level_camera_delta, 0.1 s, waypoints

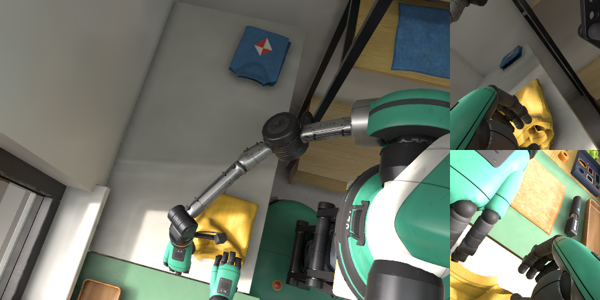R -107 1127 65, 5 98 17, -26 18 -95, 28, tips 15 25 124, 21 68 125, 4 68 125, -12 69 122, -28 71 109. L 24 1130 29, 8 94 32, -23 33 -91, 28, tips 15 -25 124, 21 -68 126, 4 -68 125, -12 -69 122, -27 -70 110. Base. Camera 1199, 0 94 33, 100 0 0

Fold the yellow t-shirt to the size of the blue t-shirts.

R500474503491500502501t500500500i500500500m500500500r500499500l500500500 L498473494493500502500t501500500i500500500m500500500r500500500l500500500 B500500500
